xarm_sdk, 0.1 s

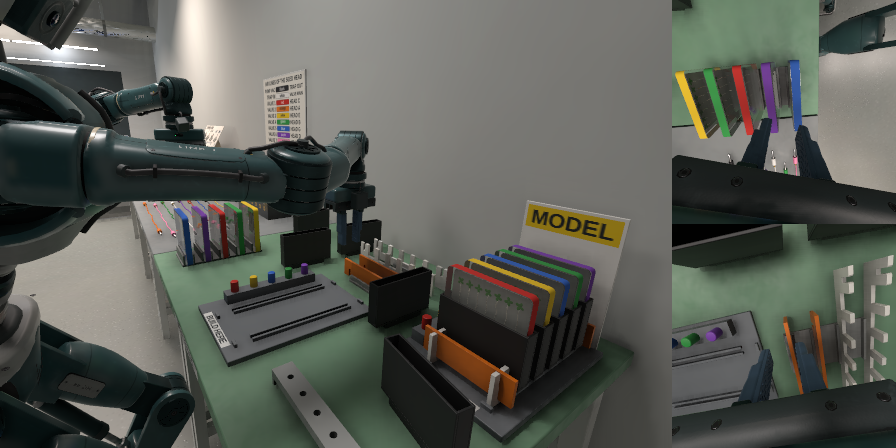R 583 -79 105, 0 0 -100, 100 0 0, 28. L 303 261 221, 0 0 -100, -95 31 0, 30. Base. Camera 146 -684 358, 53 80 -28, 84 -55 1
right.set_servo_cartesian([583.4, -79.0, 105.3, -179.9, -0.1, 90.2])
right.set_gripper_position(219)
left.set_servo_cartesian([302.7, 260.6, 220.7, 179.8, 0.1, -108.2])
left.set_gripper_position(231)
base.move(0.0, 0.0, 0.0)

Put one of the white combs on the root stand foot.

right.set_servo_cartesian([584.4, -79.4, 104.4, -179.9, -0.1, 90.2])
left.set_servo_cartesian([304.1, 260.6, 220.4, 179.7, 0.1, -108.1])
base.move(23.3, -8.4, 0.0)
